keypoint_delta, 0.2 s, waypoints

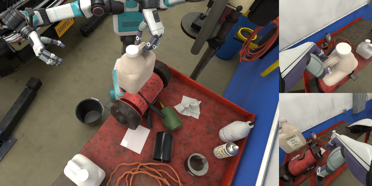R -319 617 522, 82 56 8, 10 0 -100, 75, tips 15 3 122, 21 92 122, 4 92 123, -12 93 120, -27 91 103. L 52 490 468, -31 93 -18, -71 -10 70, 25, tips 14 -23 122, 21 -64 123, 4 -62 123, -13 -60 120, -28 -58 108. Camera 1926, 6 88 47, 100 -7 0

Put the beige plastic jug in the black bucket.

R515477503477520508491517510t500500500i500500500m500500500r500500500l499502500 L460515509508501505480498520t500478493i500511498m500506497r501505499l500500500
